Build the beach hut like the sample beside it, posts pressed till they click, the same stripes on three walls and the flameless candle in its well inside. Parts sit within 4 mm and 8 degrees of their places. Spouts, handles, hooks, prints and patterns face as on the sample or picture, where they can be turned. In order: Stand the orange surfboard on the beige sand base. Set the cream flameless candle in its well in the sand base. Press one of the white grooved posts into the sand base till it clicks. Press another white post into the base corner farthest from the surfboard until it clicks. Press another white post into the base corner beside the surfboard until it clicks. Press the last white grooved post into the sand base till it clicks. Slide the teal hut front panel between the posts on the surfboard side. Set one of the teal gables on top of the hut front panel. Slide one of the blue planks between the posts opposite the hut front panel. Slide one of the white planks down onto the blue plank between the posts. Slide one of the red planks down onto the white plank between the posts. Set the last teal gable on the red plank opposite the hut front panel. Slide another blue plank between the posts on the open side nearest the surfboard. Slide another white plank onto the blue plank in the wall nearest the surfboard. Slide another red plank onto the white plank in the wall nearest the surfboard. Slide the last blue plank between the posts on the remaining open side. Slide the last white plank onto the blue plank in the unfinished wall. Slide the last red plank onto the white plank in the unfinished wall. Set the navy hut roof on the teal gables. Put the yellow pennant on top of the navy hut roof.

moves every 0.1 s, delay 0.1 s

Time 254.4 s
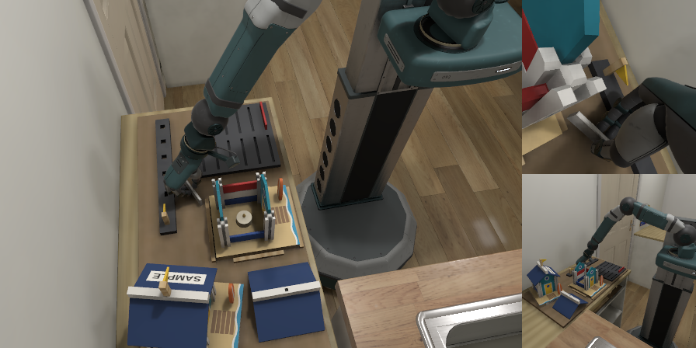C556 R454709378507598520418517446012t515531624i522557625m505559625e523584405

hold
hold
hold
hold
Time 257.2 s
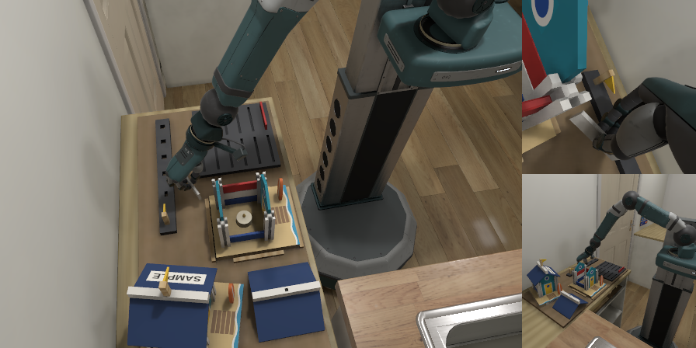C556 R455697378499598519418510444003t515538625i521555626m504556625e528572407

R501447499501499499500
R504447495502497499500
R508450491504493498500
R513459485506489497500
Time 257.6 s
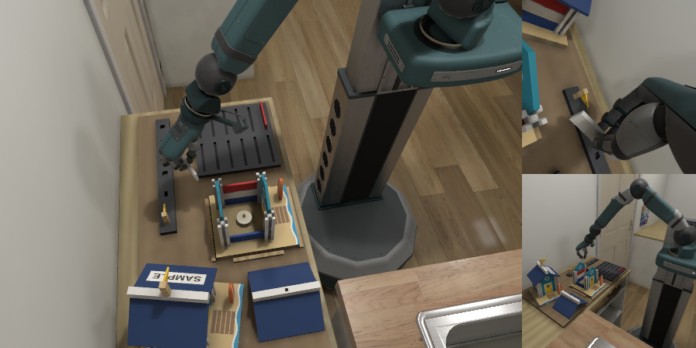C556 R457674376499598521421512440003t515538625i521555626m504556625e537558409

R517468481507486497500
R519477478508484497500
R520484478508484496500
R520488478508483496500
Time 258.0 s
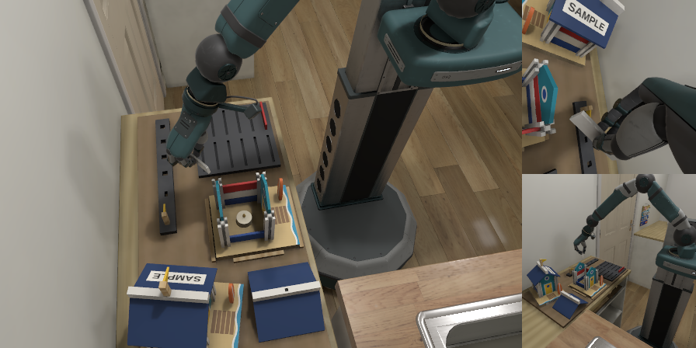C556 R465664368498595531437523426003t515538625i521555626m504556625e544553406

R520489478507483496500
R520489478507483497500
R521490478507483497500
R521491478507483496500
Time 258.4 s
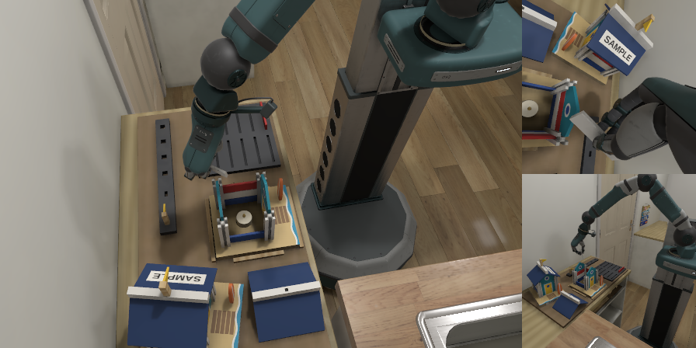C556 R473659359493591540459534416003t515538625i521555626m504556625e548551402

R520491478507483496500
R520494478506483497500
R521498478506483497500
R521505479506482497500
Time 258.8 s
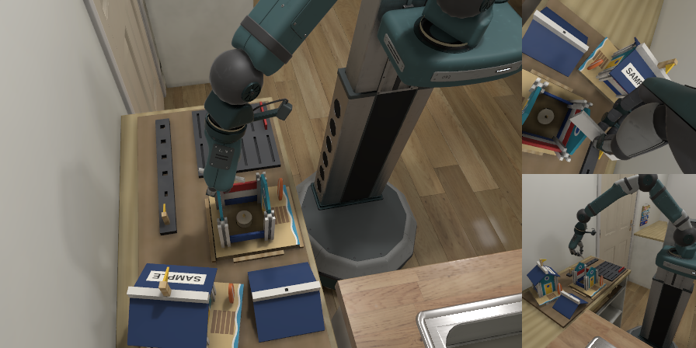C556 R481656350486588546483544412003t515538625i521555626m504556625e551552397

R520514480506483497500
R517525482505485497500
R515533484504487497500
R512536488503490498500
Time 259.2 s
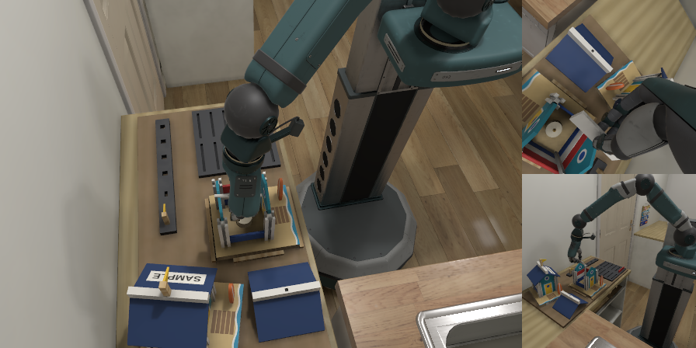C556 R488665343479584549505551414003t515538625i521555626m504556625e550557390

R509533491502493499500
R506524495501495499500
R504515497501497500500
R502507498
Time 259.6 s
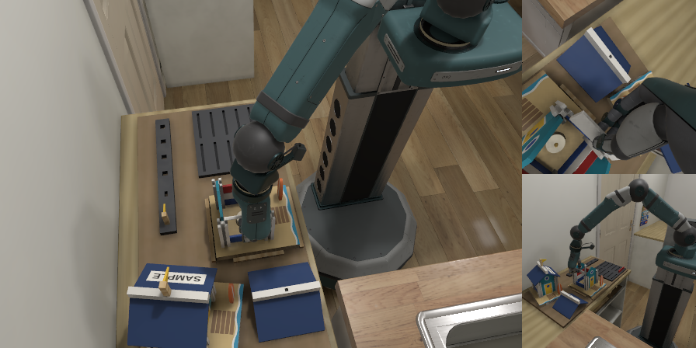C556 R491676340476583549513553416003t515538625i521555626m504556625e548563386

hold
R500500500500500500500
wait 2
R500502500
R500505499501499499500
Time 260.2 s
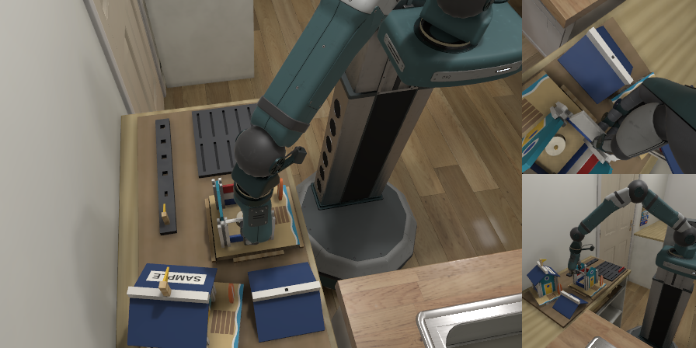C556 R491677340476583549513553416003t515538625i521555626m504556625e548564385

R500506500
R499506502
R499505504
R500503503
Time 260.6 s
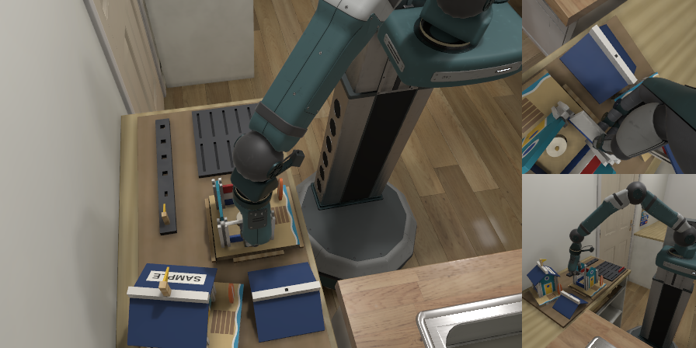C556 R490680341476583550514554417003t515538625i521555626m504556625e547565385

R499502501500501500500
R498501500
R499502500
R500502501
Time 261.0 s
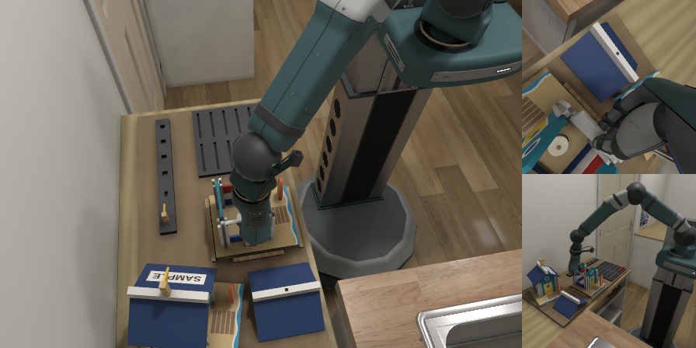C556 R490680341477583550513554417003t515538625i522555626m504556625e546566385

R500502502
R500500503
R500500504
R500501504500501500500
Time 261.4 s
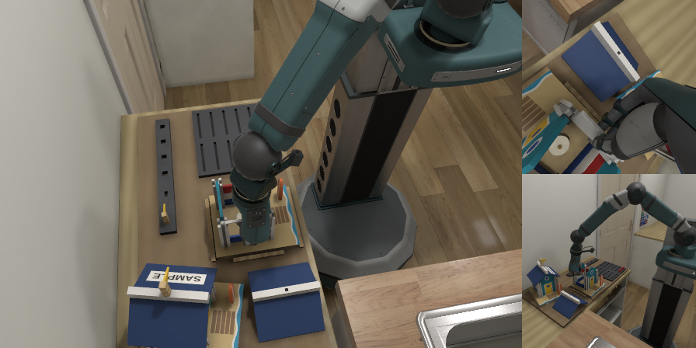C556 R490681342476583550513554417003t515538625i522555626m504556625e546565385

R500501502
R500501500500500500500
hold
hold
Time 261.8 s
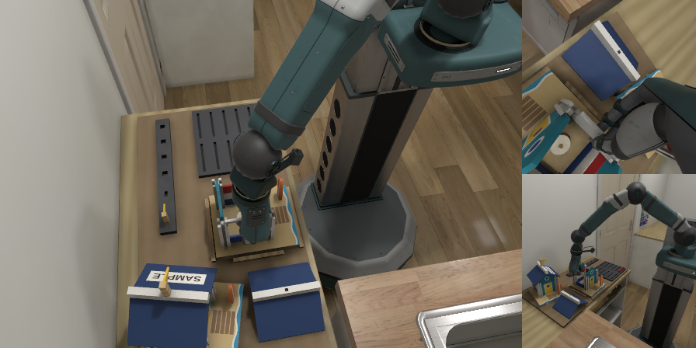C556 R490681342477583550513554417003t515537625i521555625m504555625e546565385

R500501502
R500502504t500504499m500499501
R499502505500501500500t500503499
R499502505
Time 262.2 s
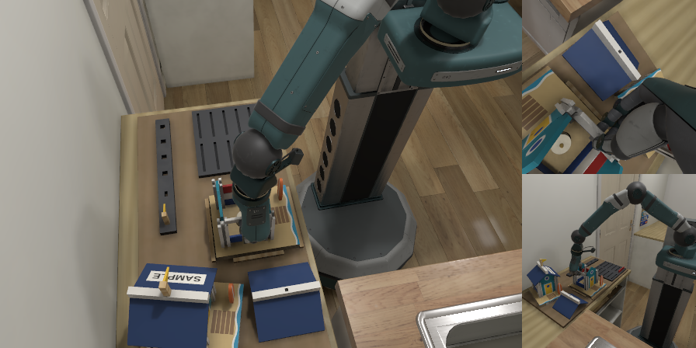C556 R490681343477583550512554417004t515537625i521555626m504555626e546565386

hold
hold
R499501503
R499502504
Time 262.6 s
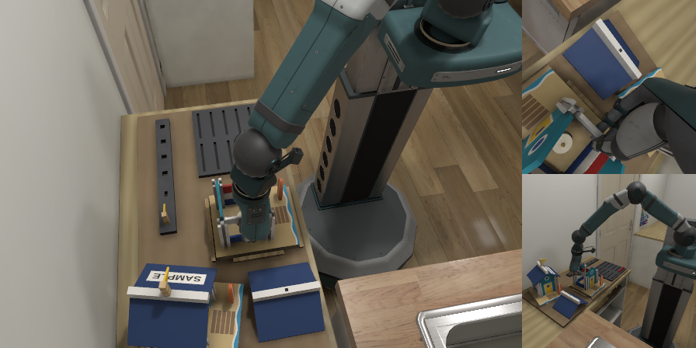C556 R490681343477583550512554417004t515536625i521555626m504555626e546565386

R499504504
R499506504i500498500
R499509503
R500512503
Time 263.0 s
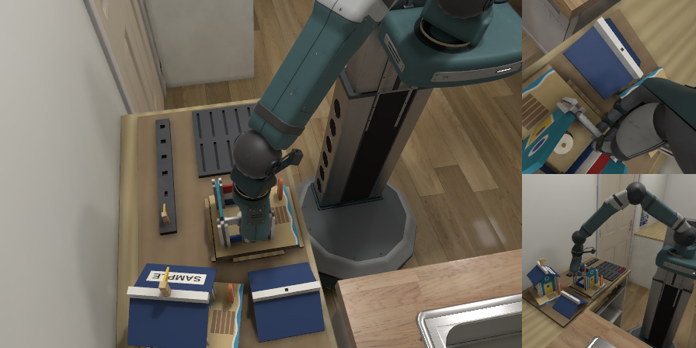C556 R490683344477583550512554417005t515536625i522556626m504556626e545566385

R500514502
R499514502
R499516502
R500517502
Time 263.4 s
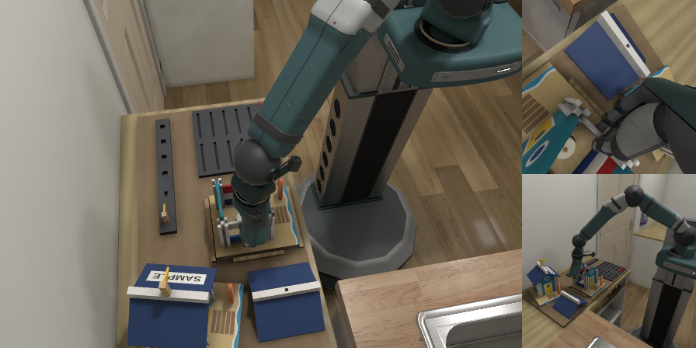C556 R490689344477583550512554417005t515536625i522556626m504556626e544570384

R500518502
R500518502
R500515502
R500511502t500504499m500499499
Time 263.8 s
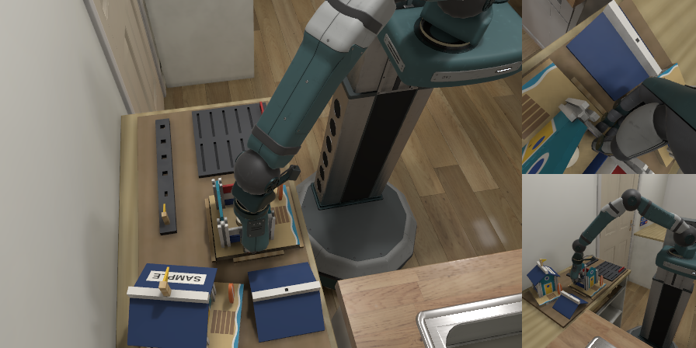C556 R490696343477583550512554417005t515535625i522556626m504556626e542574383

R500507502t500501500i500499500m500500499
Rt500499500i500501500m500501500
Rt500497500i500503500m500504501
Rt500495500i500506500m500506501
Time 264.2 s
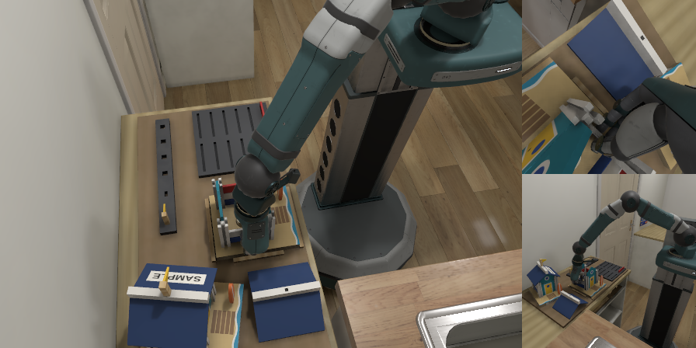C556 R490697344477583550512554417008t515533625i522556626m504557626e542575382

R499501501t500491499i500514500m500510500
Rt500494499i500513499
Rt500497499i500507499
Ri500500499
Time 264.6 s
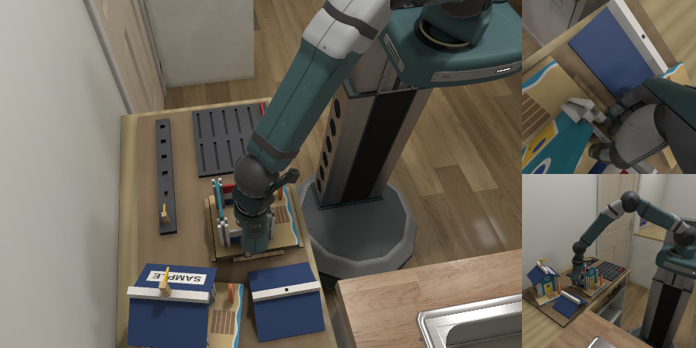C556 R490697344477583550512554417026t515527624i522569625m504566626e541575382

Rt500501500i500497500
hold
Rm500499500
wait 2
R500492500
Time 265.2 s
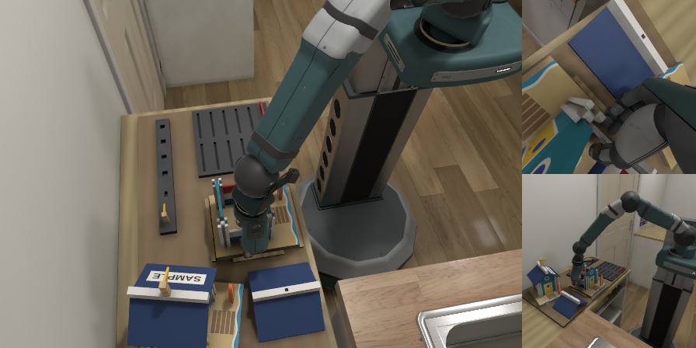C556 R490697344477583550512554417023t515527624i522566625m504566626e541575382

R500481500
R500467500
R501456500
R501449501
